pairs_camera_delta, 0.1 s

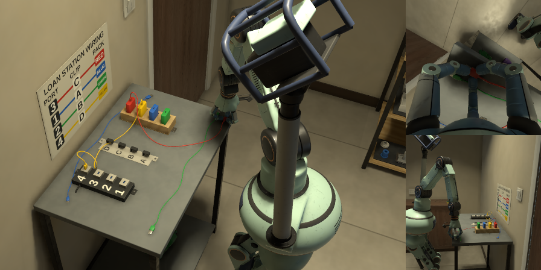R 91 -64 2094, -3 61 79, -38 72 -58, 14, tips 0 -15 131, 13 6 133, -15 7 132. Base. Camera 1435, 5 -71 -70

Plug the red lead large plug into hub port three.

position x=-3 y=-22 z=-42 rotation rx=-0.8 ry=+2.2 rz=+2.7 grip=-14 thumb thumb_x=+0 thumb_y=+0 thumb_z=+0 index index_x=-4 index_y=-1 index_z=-2 middle middle_x=+4 middle_y=-1 middle_z=-2 | base forward=+0 left=+0 turn_left=+0.0
